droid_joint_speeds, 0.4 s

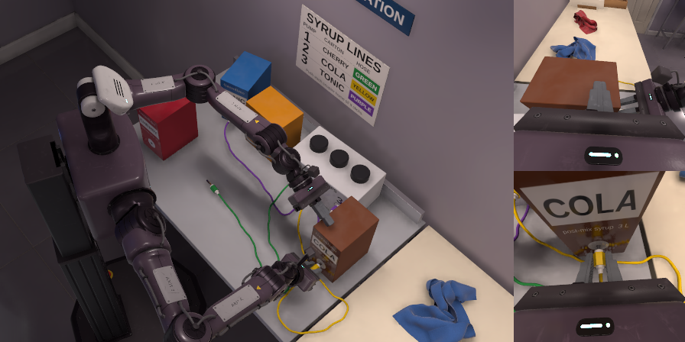R joints 43 89 -68 114 -20 -10 -95, 522 -347 59, 68 23 -69, 32 -95 0, 19. L joints 87 0 -92 68 -25 1 -93, 575 -294 214, 29 -84 -46, -94 -33 0, 0. Torso joints 698. Base. Camera 20 -1035 1704, 24 53 -81, 93 -38 2

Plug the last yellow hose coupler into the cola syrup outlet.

[-0.04, 0.10, -0.02, 0.06, 0.04, 0.04, 0.01, 1.00, 0.00, 0.00, 0.00, 0.02, 0.00, -0.02, 0.01, 1.00, 0.000, 0.002, 0.001, 0.006]
